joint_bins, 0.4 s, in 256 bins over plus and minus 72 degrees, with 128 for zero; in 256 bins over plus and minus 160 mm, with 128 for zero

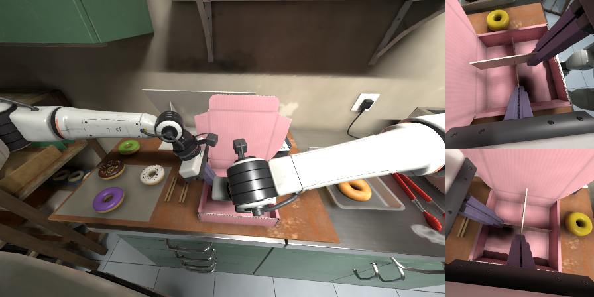R joints 102 7 -105 118 -113 77 -76, 399 42 72, 45 9 -89, 21 -98 0, 2. L joints 93 53 -103 115 -85 56 -19, 428 121 47, 9 -41 -91, -98 -20 0, 2. Torso joints 375. Base. Head 16 42. Camera 150 23 481, 72 20 -67, 27 -96 0

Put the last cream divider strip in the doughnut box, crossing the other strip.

127 127 127 127 128 128 128 1 128 128 128 128 128 128 128 33 128 128 128 128 128 128
